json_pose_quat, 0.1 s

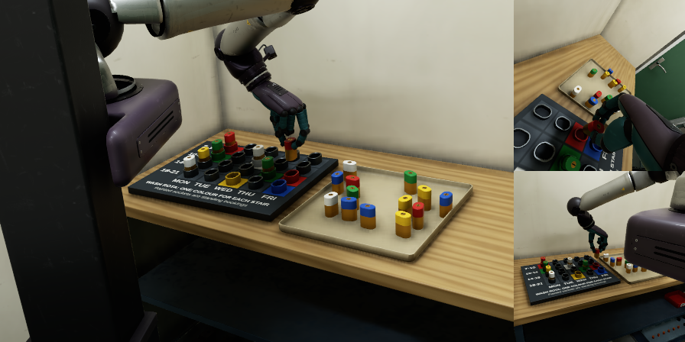R 515 -201 113, 0 0 -100, -35 -94 0, 15, tips 15 31 124, 23 61 125, 6 61 125, -10 42 56, -22 41 51. Camera -842 -457 629, 90 22 -39, 20 -98 -9
{"arm": {"position": [0.515, -0.201, 0.113], "rotation": [0.002, 0.984, -0.179, -0.002], "gripper": 0.015, "thumb": [0.015, 0.031, 0.124], "index": [0.023, 0.061, 0.125], "middle": [0.006, 0.061, 0.125], "ring": [-0.010, 0.042, 0.056], "little": [-0.022, 0.041, 0.051]}}

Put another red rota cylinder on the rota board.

{"arm": {"position": [0.515, -0.199, 0.105], "rotation": [0.001, 0.984, -0.178, -0.002], "gripper": 0.000, "thumb": [0.016, 0.042, 0.121], "index": [0.023, 0.056, 0.124], "middle": [0.006, 0.056, 0.123], "little": [-0.021, 0.041, 0.051]}}
